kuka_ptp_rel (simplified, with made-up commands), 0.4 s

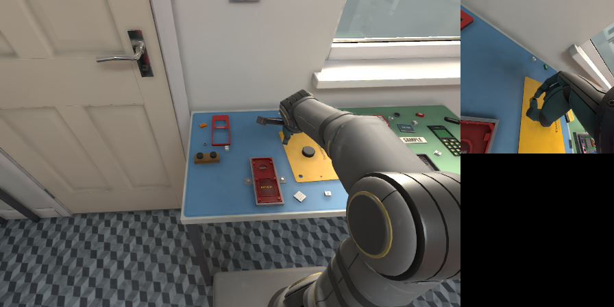R joints 73 3 73 114 -31 35 47, 495 -42 851, 0 1 -100, 90 -44 0, 3, tips 15 27 90, 16 48 92, 6 37 56. Torso joints 356. Base. Head -3 48. Camera 18 155 1327, 67 -4 -74, -5 -100 0

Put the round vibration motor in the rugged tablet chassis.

PTP_REL {A1 8.83, A2 11.89, A3 -3.18, A4 -6.70, A5 2.74, A6 -1.08, A7 -24.02}
GRIP(0.0)
